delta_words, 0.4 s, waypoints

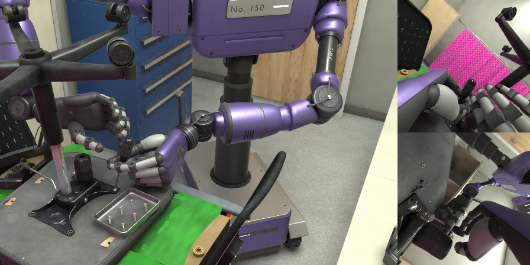R -251 703 1090, 55 0 -83, 83 0 55, 42, tips 26 49 218, 37 117 220, 7 117 219, -22 117 212, -48 121 191. L -235 766 1074, -97 14 -20, -20 0 98, 0, tips 27 -73 214, 30 -93 215, 11 -78 110, -17 -75 98, -39 -73 89. Camera 1605, 1 52 86, 100 -2 0

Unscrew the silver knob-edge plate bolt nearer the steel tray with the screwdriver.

R up 1 tipaway 0 open 4t500496500i500501500m500502500r500501500l500502500 L right 2 up 1 away 2 tipaway 0t502483494i502515495m500500500r500500500l501500500
